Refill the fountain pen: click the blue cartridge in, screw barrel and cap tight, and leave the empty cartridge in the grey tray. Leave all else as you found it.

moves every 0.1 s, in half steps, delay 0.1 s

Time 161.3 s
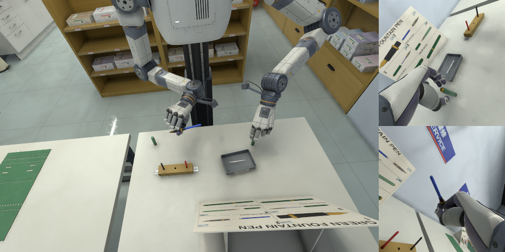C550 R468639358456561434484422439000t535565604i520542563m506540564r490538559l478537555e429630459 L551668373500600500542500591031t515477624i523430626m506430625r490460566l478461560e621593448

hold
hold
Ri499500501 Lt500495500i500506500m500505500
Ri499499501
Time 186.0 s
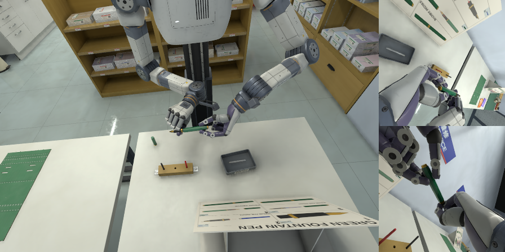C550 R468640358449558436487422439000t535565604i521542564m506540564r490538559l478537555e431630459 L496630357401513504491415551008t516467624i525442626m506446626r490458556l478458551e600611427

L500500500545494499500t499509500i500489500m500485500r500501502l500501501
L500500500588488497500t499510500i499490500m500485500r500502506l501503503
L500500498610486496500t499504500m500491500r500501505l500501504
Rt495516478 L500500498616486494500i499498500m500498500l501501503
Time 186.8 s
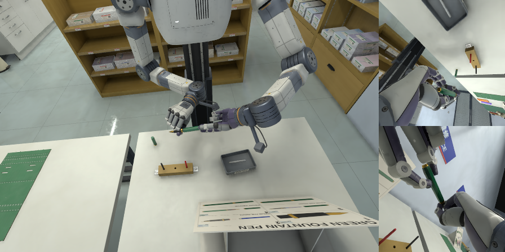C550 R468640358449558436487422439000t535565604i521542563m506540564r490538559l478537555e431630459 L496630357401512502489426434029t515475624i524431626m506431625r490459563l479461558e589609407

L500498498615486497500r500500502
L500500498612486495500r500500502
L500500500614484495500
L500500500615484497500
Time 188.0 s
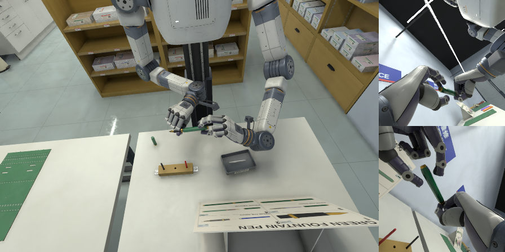C550 R468640358449558436487422439000t534565604i521541564m506540564r490538559l478537555e431630459 L496630356401515504515598509029t515475624i524431626m506431625r490459566l479461560e578620419

L500500502612482495500
Rt495516478 L500500502612482495500
L500500502615482497500
Ri499501500 L500500502606484497500
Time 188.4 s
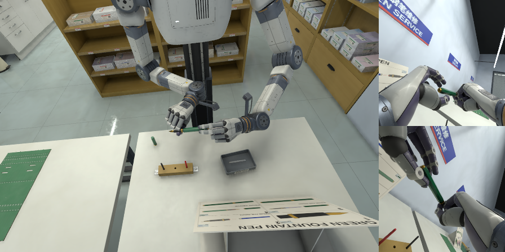C550 R468640358449558436487422439000t534564604i520541564m506540564r490538559l478537555e431630459 L497630356401514505512559580029t515475624i524431626m506431625r490459566l479461560e590619434

L501500504567490496500
Rt495516477 L500500502526496498500
hold
hold
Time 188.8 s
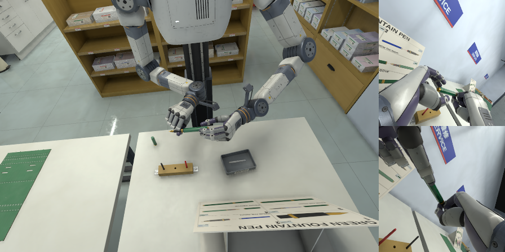C550 R468640358449558436487422439000t534564604i520542563m506540564r490538559l478537555e431630459 L497631356401513505507521597029t515475624i524431626m506431625r490459566l479461560e601613435

Ri500500501 L500498500498500499500
hold
L500502500t500495500i500506500m500505500
L500504498
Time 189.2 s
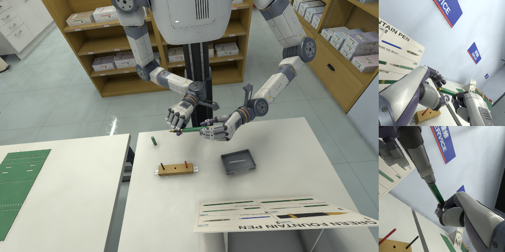C550 R468640358449558436487422439000t534565604i521542563m506540564r490538559l478537555e431630459 L497630356401514504507522597028t515475624i524431626m506431625r490459566l479461560e601613435

L500504498t500495500i500506500m500505500
Rt496516478 Lt500496500i500506500m500505500
Lt500496500i500506500m500505500
Lt500496500i500506500m500505500
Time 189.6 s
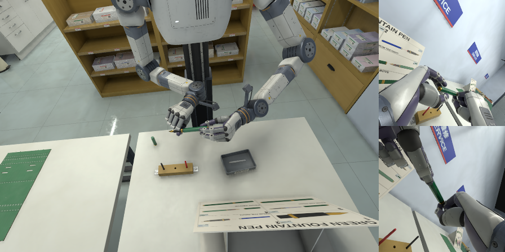C550 R468640358449558436487422439000t535565604i521542564m506540564r490538559l478537555e431630459 L497631356401514504507522597015t515468624i524440626m506438625r490459566l479461560e600613435

Lt500495500i500506500m500505500
Lt500501500i500501499m500505500
Lm500506500
Lt500500499m500506499
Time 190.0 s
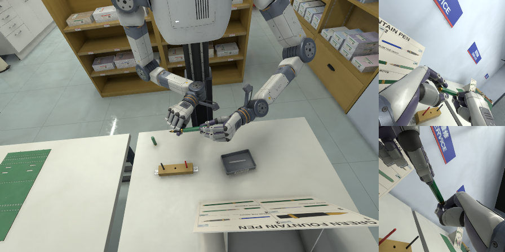C550 R468640358449558436487422439000t535565604i521542564m506540564r490538559l478537555e431630459 L497631356401514504507522597010t515468625i524442626m506444626r490459566l479461560e600613435

Rt495516478 L500500500476502502500t501490498i499506499m500501499
L500500500431506502500t501483495i499508498m499502497r500500497l501500497
L500502500398510504500t501485496
L498502500386510505500t501486496i498509497m499505497r500500497
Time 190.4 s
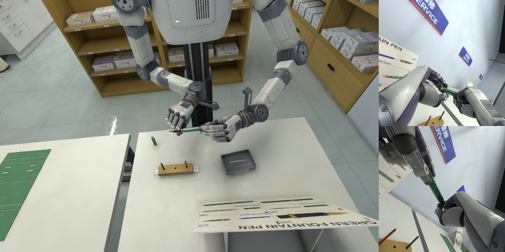C550 R468640358449558436487422439000t535565604i521542564m506540564r490538559l478537555e431630459 L497631356401514503510551585007t515466624i524443626m506445625r490459564l479461558e596617437

L500502498385510507500t501486496i497510497r500500497l501499497
L500502498386512507500t501484495i497511496m500507497
Ri499500500 L500502500386512505500t501483494i497512496r500500497l500500498
L500500500386512505500r500499497l500500498
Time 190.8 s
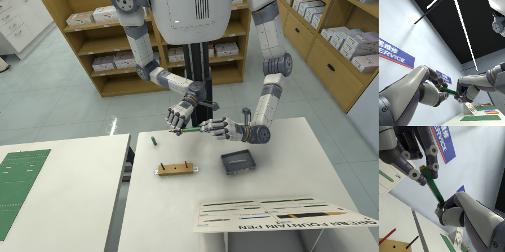C550 R468640358449558436487422439000t535565604i521542564m506540564r490538559l478537555e431630459 L497631356401511500511598519006t515465624i524443626m506446625r490460561l479460555e580623428

L500500498384512506500l500500498
L500500498384512504500i498512495r500499498l500499498
L500500498384512504500
L500500498384512504500t500483494r500499498l500499499
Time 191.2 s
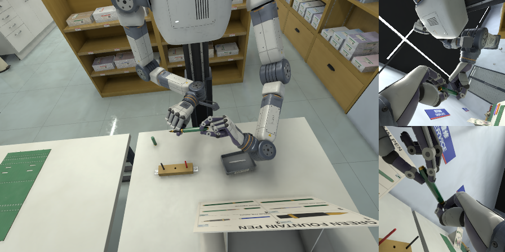C550 R468640358449558436487422439000t535565604i520542563m506540564r490538559l478537555e431630459 L497631356400507500505580440006t515465624i524444626m506446625r490459558l479460552e571618410

L500500498386512505500
L501498498386512505500e519480477
Ri500500501 L500498498385512503500t501483494r499499499l500499499
L500500500385510503500
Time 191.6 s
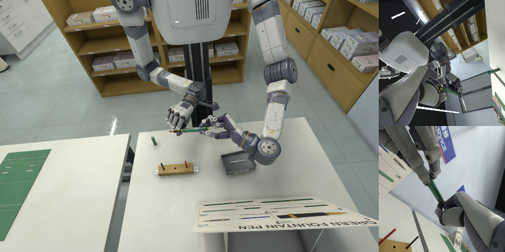C550 R468640358449558436487422439000t535565604i520542563m506540564r490538559l478537555e431630459 L496631356400504504497508400005t515465624i525444626m506446625r490458556l478459552e572613401

L502498500388510505500
L502500500388512505500
Rt496516479 L500500498386512505500
L500500500386510505500e547506548
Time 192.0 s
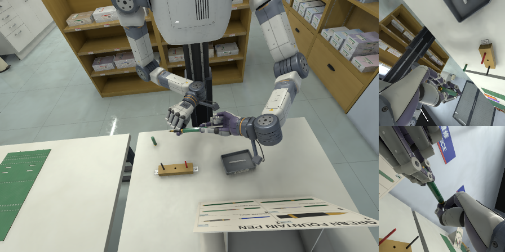C550 R468640358449558436487422439000t534565604i521542563m506540564r490538559l478537555e431630459 L496631356400505508491432427005t515465624i525444626m506446625r489457556l478458551e582611404

L500498500386510505500
L500498500386510505500
L500498500386510507500
L500498500386510507500
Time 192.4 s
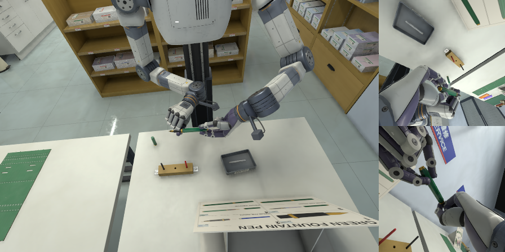C550 R468640358449558436487422439000t535565604i521542563m506540564r490538559l478537555e431630459 L496631356401509510491400502005t515465624i525444626m506446625r489457556l478458551e592612415

L502498501413506505500
L500500502455502503500e507508539
Ri500501500 L500502498488500501500i496512495m500506497
L500502498
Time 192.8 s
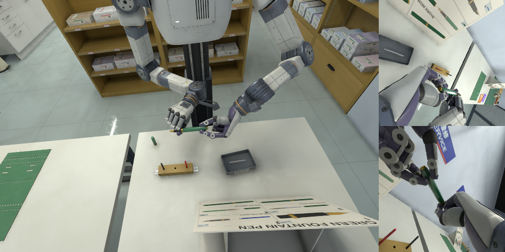C550 R468639358449558436487422439000t535565604i521542564m506540564r490538559l478537555e431630459 L496631356401511510495414551005t515465624i525444626m506446625r489457556l478458551e597614428

hold
hold
hold
Ri499500501 Lt501491498i499506498m500503499
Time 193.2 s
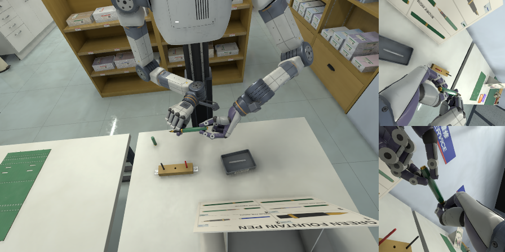C550 R468640358449558436487422439000t535565604i521543563m506540564r490538559l478537555e431630459 L496631356401511509495414551006t515466624i524444626m506446625r489457556l478458551e597614428

Lt501500500i500501500m500501500
Ri499499501 Lt500502500i500498500m500498500
L500500500508498500500t500504500i500496500m500495500
L500500500547494499500t500509499i501488499m500487499r500501502l500501501
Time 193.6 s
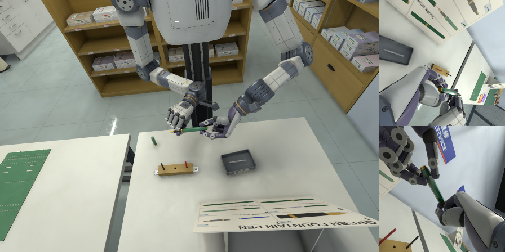C550 R468640358449558436487422439000t535565604i521542564m506540564r490538559l478537555e431630459 L496631356401511509495414550010t515468625i524443626m506444625r489457556l478458551e597614428

L500500498588490497500t500510499i499487499m500486500r501503503l501503503
L500502498608488496500t500504500i499492500m500491501r500502506l500501504
L500502498614490495500m500497501r500501504l501501503
L498500500618490494500i500501500r500500503l500499504e451494434
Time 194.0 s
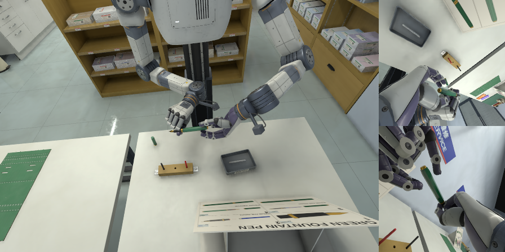C550 R468640358449558436487422439000t535565604i520542564m506540564r490538559l478537555e431630459 L497631356401508507492401491031t515477624i523430625m506431625r490460560l478460554e593613418

Rt495516478 L499498502618490494500r500500502l501501504
L499498502616488496500r500500502l501501504
L500498502616488496500r500500502
L500500500615490497500r500500502
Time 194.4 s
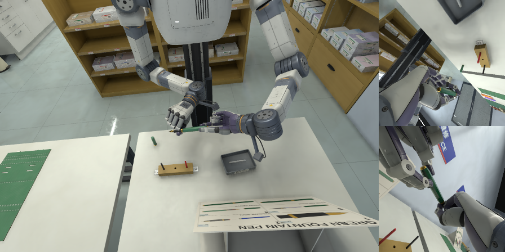C550 R468640358449558436487422439000t535565604i520542564m506540564r490538559l478537555e431630459 L496631356400506504493442419029t515475625i523432625m506431626r490460563l479461559e583611406

Ri500501500 L500500500613490497500r500500502
L498500500615490497500r500500502
L498500500614490495500
L498500500614490495500
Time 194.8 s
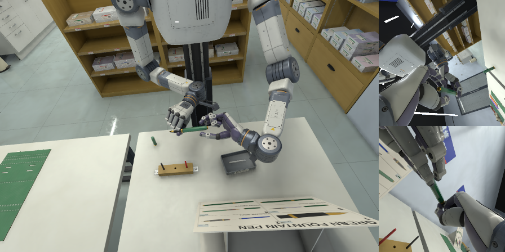C550 R468640358449558436487422439000t535565604i521542563m506540564r490538559l478537555e431630459 L496631356400506502500522402029t515475625i523432625m506431626r490460566l479461559e574613402

L500500502612488495500e483532541
L500500502613488497500
L500500502613488497500
Ri499499501 L500500500615490497500
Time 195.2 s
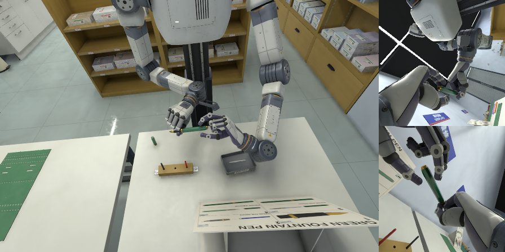C550 R468640358449558436487422439000t535565604i521542563m506540564r490538559l478537555e431630459 L496631356400509500508586450029t515475625i523432625m506431626r490460566l479461560e570618409

L502500500616490496500
L502500500615490497500
L500500502614488495500
L500498502614488495500
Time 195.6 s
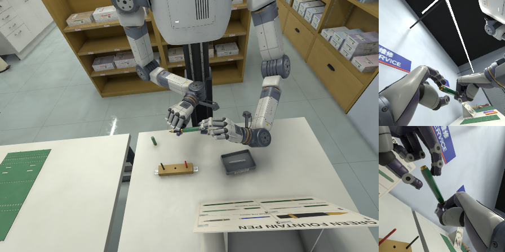C550 R468640358449558436487422439000t535565604i521541564m506540564r490538559l478537555e431630459 L496631356401511502511594531029t515475625i523432625m506431626r490460566l479461560e577623425

Ri499500500 L500498502612490495500
L500500500616490496500
L499500502606490497500
Ri500501500 L500502502567494496500
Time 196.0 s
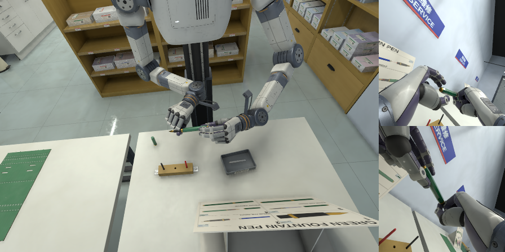C550 R468640358449558436487422439000t535565604i520542564m506540564r490538559l478537555e431630459 L496631356401511505509540591029t515475625i523432625m506431626r490460566l479461560e592619437

L500500502526498498500
hold
hold
hold
